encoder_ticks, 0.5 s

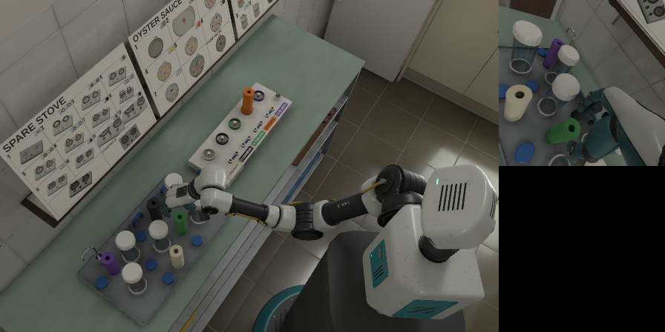R joints 27 4 88 5 -78 -1, 579 -253 149, 0 0 -100, 100 2 0, 50, tips 15 14 124, 24 80 125, 6 80 125, -10 40 66, -22 39 59. Torso joints 452. Base. Camera 437 354 1485, -5 -51 -86, -100 -3 8
2357,2092,3052,2103,1155,2032,50,15,14,124,24,80,125,6,80,125,-10,40,66,-22,39,59,452,0,0,2048

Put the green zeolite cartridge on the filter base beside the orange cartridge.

2339,2089,3014,2100,1211,2022,50,15,14,124,24,80,125,6,80,125,-10,40,66,-21,39,58,452,0,0,2048
